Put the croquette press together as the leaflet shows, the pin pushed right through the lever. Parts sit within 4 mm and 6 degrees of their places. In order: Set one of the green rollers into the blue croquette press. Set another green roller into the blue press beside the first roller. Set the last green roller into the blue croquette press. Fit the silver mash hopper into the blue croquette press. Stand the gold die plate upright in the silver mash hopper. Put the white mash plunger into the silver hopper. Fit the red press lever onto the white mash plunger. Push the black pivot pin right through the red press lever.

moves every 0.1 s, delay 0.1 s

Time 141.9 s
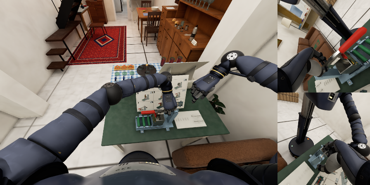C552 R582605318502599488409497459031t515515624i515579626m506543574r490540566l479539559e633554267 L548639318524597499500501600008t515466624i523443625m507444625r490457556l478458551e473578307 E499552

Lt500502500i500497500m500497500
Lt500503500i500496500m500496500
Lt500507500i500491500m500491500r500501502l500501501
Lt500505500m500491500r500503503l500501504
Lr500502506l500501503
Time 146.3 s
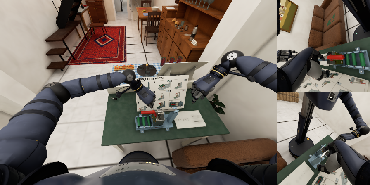C552 R582605318502599488409496459031t515515624i515579626m506543574r490540566l479539559e633554266 L515627325528593525433500574022t515480624i515429625m506456574r490460566l479461559e414577307 E499552

L461505509504473497500t502483496i502514496m500500497r500500498l500500498
L465509512505473498500t500498500i500501500m499500500r501500500l500501500
L469515515504473498500t499505501i499492502m499500501r500500501l500500501
L473520519504474499500m500500502
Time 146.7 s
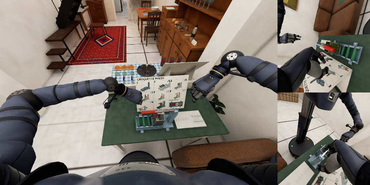C552 R582605318502599488409497459031t515515624i515579626m506543574r490540566l479539559e634554267 L498629331518590541409500541006t516469622i517440623m506457572r490460565l479461558e395576296 E499552

L475523521505474499500
L476524523505473500500
L475525523505473501500
L475525523506473501500
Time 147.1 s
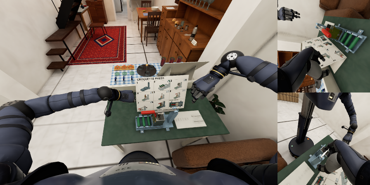C552 R582605318502599488409497459031t515515624i515579626m506543574r490540566l479539559e633554266 L485639340501586550400500502019t515477624i515430625m506457574r490460566l479461560e389583287 E499552

L475525524506472501500
L476525524505472502500
L476525525505472503500
L476525525505472504500
